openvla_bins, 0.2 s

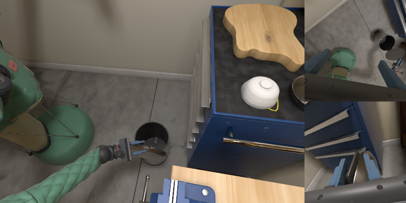R -48 238 867, 94 -9 32, 21 91 -35, 38. L -269 -607 712, 7 54 84, 57 67 -47, 110. Camera 1466, -7 -54 -84

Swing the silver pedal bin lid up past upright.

127 122 117 128 128 128 86 128 129 128 128 128 128 255
